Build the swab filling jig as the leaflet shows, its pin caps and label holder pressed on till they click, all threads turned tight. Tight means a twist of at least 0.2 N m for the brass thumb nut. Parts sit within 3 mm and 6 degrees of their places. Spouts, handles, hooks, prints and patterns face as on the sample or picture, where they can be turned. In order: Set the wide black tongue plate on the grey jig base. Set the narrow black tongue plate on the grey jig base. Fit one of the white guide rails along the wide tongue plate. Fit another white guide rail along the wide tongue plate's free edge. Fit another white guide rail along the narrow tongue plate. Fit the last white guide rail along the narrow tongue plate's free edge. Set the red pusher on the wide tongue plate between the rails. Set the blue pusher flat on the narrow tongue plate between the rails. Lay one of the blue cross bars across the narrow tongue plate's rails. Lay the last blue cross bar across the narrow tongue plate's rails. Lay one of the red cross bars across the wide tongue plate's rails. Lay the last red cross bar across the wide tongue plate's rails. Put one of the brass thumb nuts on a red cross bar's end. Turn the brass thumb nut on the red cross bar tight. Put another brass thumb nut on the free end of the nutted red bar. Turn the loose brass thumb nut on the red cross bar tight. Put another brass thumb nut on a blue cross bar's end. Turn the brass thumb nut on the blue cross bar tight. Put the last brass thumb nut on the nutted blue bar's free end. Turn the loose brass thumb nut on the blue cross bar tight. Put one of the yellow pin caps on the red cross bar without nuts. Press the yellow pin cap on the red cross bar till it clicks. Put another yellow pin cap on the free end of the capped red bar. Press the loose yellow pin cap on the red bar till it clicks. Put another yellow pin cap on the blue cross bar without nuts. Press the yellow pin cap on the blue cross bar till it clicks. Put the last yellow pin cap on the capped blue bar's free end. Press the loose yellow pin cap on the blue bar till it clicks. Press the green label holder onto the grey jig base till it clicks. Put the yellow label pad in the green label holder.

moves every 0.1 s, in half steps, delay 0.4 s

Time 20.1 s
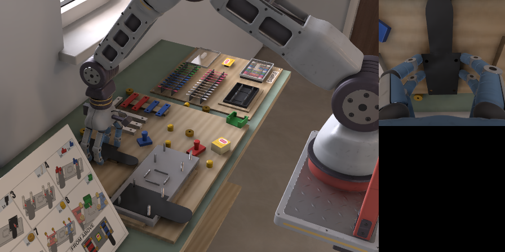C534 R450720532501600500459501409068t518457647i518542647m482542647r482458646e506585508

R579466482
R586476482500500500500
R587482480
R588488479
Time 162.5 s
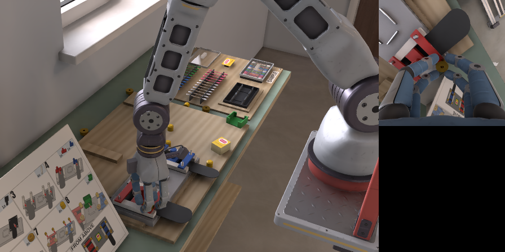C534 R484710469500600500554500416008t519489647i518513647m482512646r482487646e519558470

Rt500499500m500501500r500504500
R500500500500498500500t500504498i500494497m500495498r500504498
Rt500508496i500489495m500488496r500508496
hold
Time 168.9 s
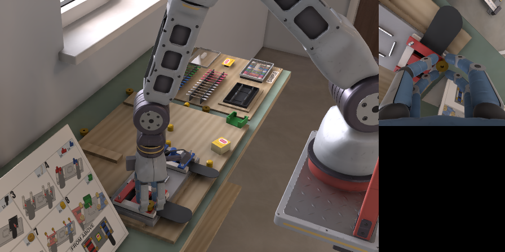C534 R484710469500600500534500406011t519487646i518514646m482513647r482486646e519558470

R500502500500448500500t500504500i500495500m500495500r500505500
Rt500503499i500496498m500495498r500504498
Rt500509496i500488494m500487494r500512494
Rt500511495i500484492m500484492r500515493
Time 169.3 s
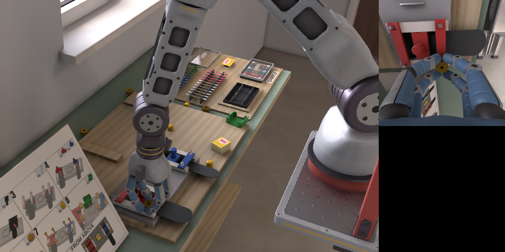C534 R484711469500600500594500467000t519493646i518508647m482508647r482491647e518559470

R500500500500526500500t500507497i500490496m500490496r500509496
R500500500500570500500t500508496i500488495m500488494r500511495
R500500500500602500500t500509496i500486494m500486493r500513494
R500500500500614500500t500510495i500485493r500514493
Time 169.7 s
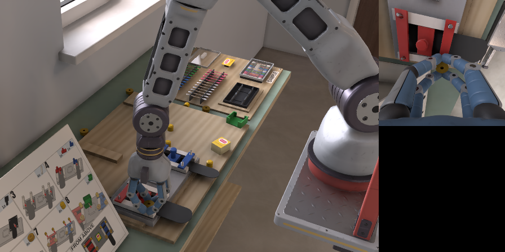C534 R484711469500600500598500479000t519495646i518506646m482505647r482494646e518559470

R500500500500618500500t500511495i500484492m500483492r500516493
R500500500500618500500t500512494i500482491m500481491r500518492
R500500500500616500500t499514493i500480489m500480489r500519490
R500500500500616500500
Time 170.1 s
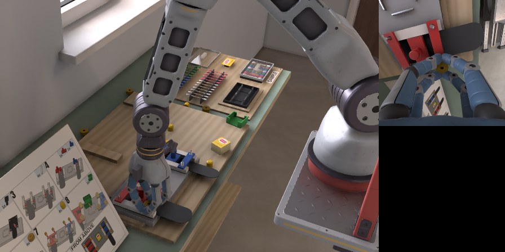C534 R484711469500600500575500434000t519495646i518506646m482505647r482494646e518559470

R500500500500618500500
R500500500500618500500t500514493
R500500500500618500500
R500498500500616500500
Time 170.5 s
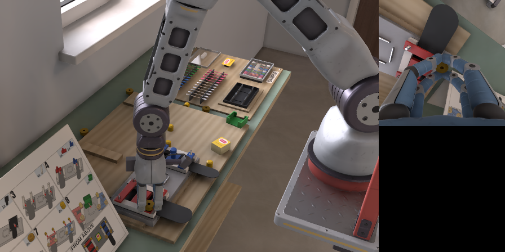C534 R484711469500600500502500400000t519495646i518506646m482506647r482495646e518559470

R500498500500616500500
R500500500500618500500
R500500500500618500500
R500500500500618500500
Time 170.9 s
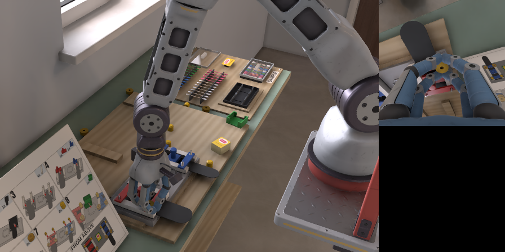C534 R484711469500600500427500432000t519495646i518506646m482506647r482495646e518559470

R500500500499616502500
R500500500499616502500
R500498500500618500500
R500500500500618500500
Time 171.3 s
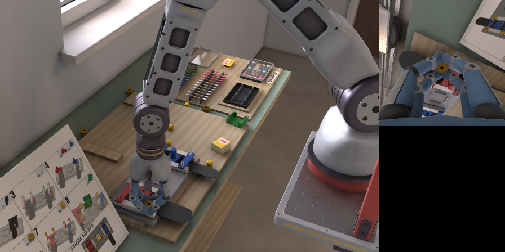C534 R484711469500600500400500508000t519495646i518505646m482506647r482495646e518559470

R500500500500616500500
R500500500500616500500
R500500500500618500500
R500500500500618500500
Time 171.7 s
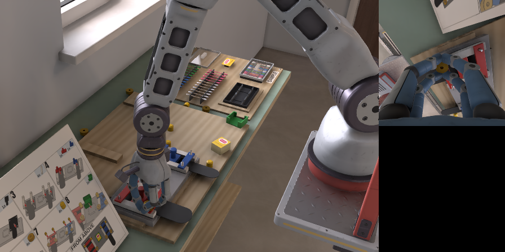C534 R484711469500600500439500579000t519495646i518505646m482506647r482495646e518559470

R500498500500616500500
R500498500500616500500
R500500500500618500500t500512494i500483491m500482490r500516491
R500500500500618500500t500504497i500493496m500492495r500507496
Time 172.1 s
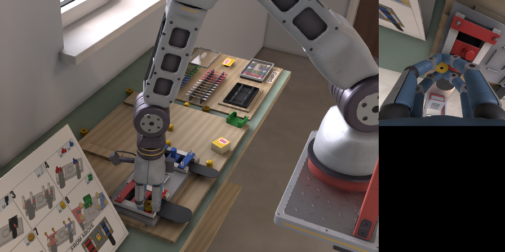C534 R484711469500600500517500599000t519495646i518505646m482505647r482495646e518559470

R500500500500592500500t500495500i500504500m500504499r500496500
R500500500500548500500t499492500i500508500m500508500r500492500
Rm500506500r500492501
Rt500496500i500506501r500493501
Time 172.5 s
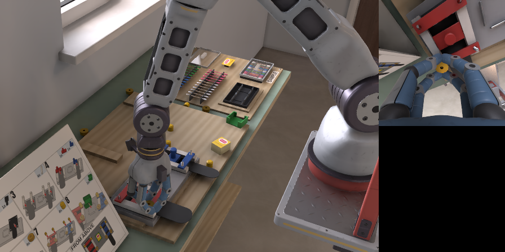C534 R484711469500600500584500554000t519495646i518506646m482506647r482495646e518559470

hold
R500498500500474500500i500501500r500499500
R500496500500426500500
R500494500500388500500
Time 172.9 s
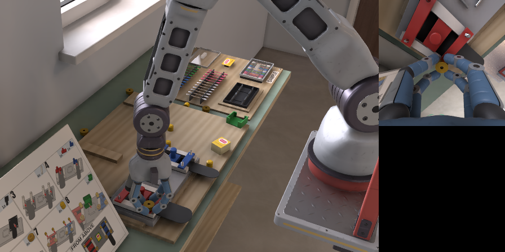C534 R484711469500600500597500525009t518487646i518512646m482512646r482488646e518559470

R500494500500376500500
R500496500500374500500
R500498500500374500500
R500500500500374500500
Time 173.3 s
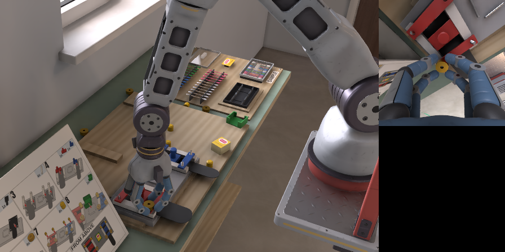C534 R484710469500600500583500556011t519487646i518514646m482513646r482486647e518559470

R500500500500374500500
R500500500500374500500
R500500500500374500500
R500500500500374500500
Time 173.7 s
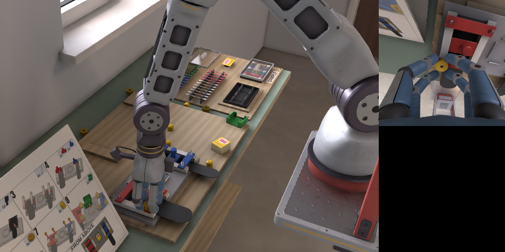C534 R484710469500600500509500600011t519487646i518514646m482513646r482486646e519558470

R500500500500374500500
R500500500500372500500
R500500500500372500500
R500500500500374500500
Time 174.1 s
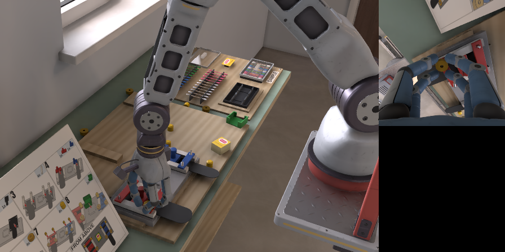C534 R484710469500600500428500569011t519487646i518514646m482513646r482486646e519558470

R500500500500374500500
R500500500500374500500
R500500500500374500500
R500500500500374500500
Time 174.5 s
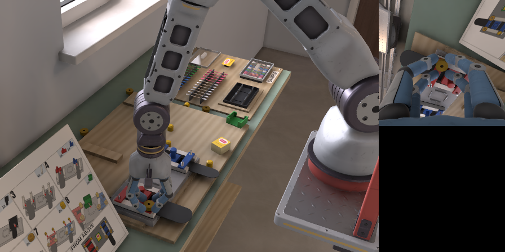C534 R484710469500600500401500486011t519487646i518514646m482513646r482486646e519558470

R500500500500374500500
R500500500502374501500
R500500500502374501500
R500502500500374500500t500503500i500497500m500497500r500503500
